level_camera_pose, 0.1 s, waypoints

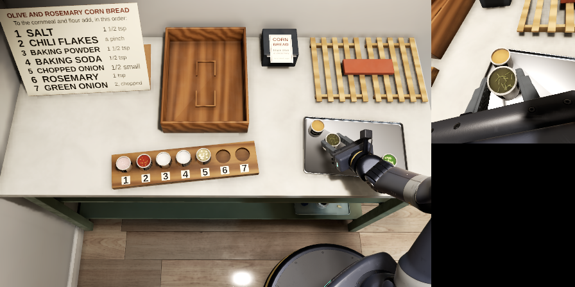R 355 1123 460, -34 62 71, 90 0 43, 44. Base. Camera 1202, 0 93 37, 100 0 0
R589781365466562571590500543044 B500500500

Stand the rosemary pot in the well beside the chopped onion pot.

R564778363459561567586501552034
